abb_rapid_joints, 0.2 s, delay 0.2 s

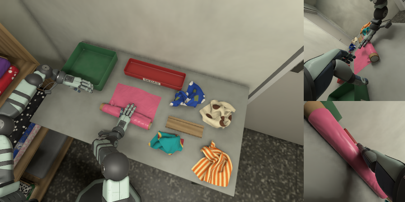R joints 117 -15 39 95 57 39 28, 588 -1 -3, 47 -3 -88, 88 -5 47, 25, tips 47 87 63, 23 120 82, 3 129 86, -14 122 82. L joints 108 37 52 47 10 -73 -101, 623 241 116, 7 -34 -94, -17 92 -34, 70, tips 12 2 104, 18 -81 106, 3 -81 105, -11 -81 102. Torso joints 598. Base. Camera 332 -249 957, 39 15 -91, 34 -94 -1
T_ROB_R: MoveAbsJ [116.7,-15.1,38.7,95.2,57.3,38.8,28.1], vmax, fine, tool0;
T_ROB_R: g_MoveTo 24.9;
T_ROB_R: Set_thumb [46.6,87.1,62.9];
T_ROB_R: Set_index [22.7,120.3,81.6];
T_ROB_R: Set_middle [3.4,129.0,85.6];
T_ROB_R: Set_ring [-14.4,121.8,82.1];
T_ROB_L: MoveAbsJ [108.3,37.2,51.9,47.2,9.8,-73.5,-100.7], vmax, fine, tool0;
T_ROB_L: g_MoveTo 69.8;
T_ROB_L: Set_thumb [12.1,1.6,104.4];
T_ROB_L: Set_index [17.7,-80.8,105.8];
T_ROB_L: Set_middle [3.1,-80.7,105.4];
T_ROB_L: Set_ring [-11.0,-80.6,102.3];
Set_torso [598.4];
Set_base [0.0,0.0,0.0];

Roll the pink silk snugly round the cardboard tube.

T_ROB_R: MoveAbsJ [116.1,-15.1,37.9,93.1,55.4,37.8,25.8], vmax, fine, tool0;
T_ROB_R: g_MoveTo 26.4;
T_ROB_R: Set_thumb [48.4,86.0,64.7];
T_ROB_R: Set_index [22.8,120.4,81.4];
T_ROB_R: Set_middle [3.3,128.9,85.7];
T_ROB_R: Set_ring [-14.6,121.5,82.4];
T_ROB_L: MoveAbsJ [108.4,37.3,51.9,47.3,9.8,-73.5,-100.7], vmax, fine, tool0;
T_ROB_L: g_MoveTo 69.4;
T_ROB_L: Set_thumb [12.2,1.6,104.4];
T_ROB_L: Set_index [17.6,-81.0,105.8];
T_ROB_L: Set_middle [3.1,-80.9,105.4];
T_ROB_L: Set_ring [-11.0,-80.8,102.3];
Set_base [0.0,-0.1,0.0];
